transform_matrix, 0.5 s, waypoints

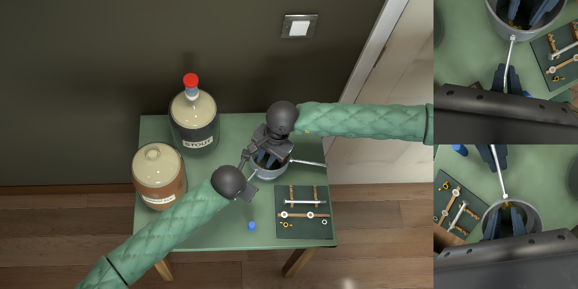R 796 130 111, -12 16 -98, 77 64 1, 23. L 740 205 87, 26 -31 -91, -77 -64 0, 8. Base. Camera 299 372 1297, 44 -8 -90, -19 -98 0
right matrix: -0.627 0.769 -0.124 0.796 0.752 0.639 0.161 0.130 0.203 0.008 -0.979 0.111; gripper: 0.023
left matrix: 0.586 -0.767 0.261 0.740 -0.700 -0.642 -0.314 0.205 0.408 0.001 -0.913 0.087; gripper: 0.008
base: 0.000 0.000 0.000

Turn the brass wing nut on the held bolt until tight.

right matrix: -0.625 0.769 -0.134 0.797 0.751 0.640 0.163 0.131 0.211 0.001 -0.977 0.102; gripper: 0.033
left matrix: 0.586 -0.767 0.261 0.740 -0.700 -0.641 -0.315 0.205 0.409 0.002 -0.912 0.087; gripper: 0.000
base: 0.000 0.000 -0.001
